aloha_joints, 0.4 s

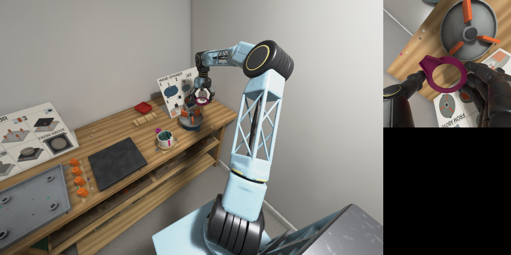R joints 52 46 46 78 146 -69 125, 772 -328 163, 2 -1 -100, 61 79 1, 93, tips 0 -59 176, 30 47 178, 0 57 178, -30 50 178. Torso joints 452. Base. Camera 12 164 757, 63 -34 -70, -48 -88 0
[0.899, 0.811, 0.809, 1.356, 2.540, -1.201, 2.181, 0.61, 0.000, -0.059, 0.176, 0.030, 0.047, 0.178, 0.000, 0.057, 0.178, -0.030, 0.050, 0.178, 0.452, 0.000, 0.000, 0.000]

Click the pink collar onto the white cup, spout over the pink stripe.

[0.885, 0.666, 0.848, 1.627, 2.595, -1.085, 2.337, 0.51, 0.000, -0.050, 0.176, 0.030, 0.046, 0.178, 0.000, 0.046, 0.178, -0.030, 0.045, 0.178, 0.452, 0.000, 0.000, 0.000]
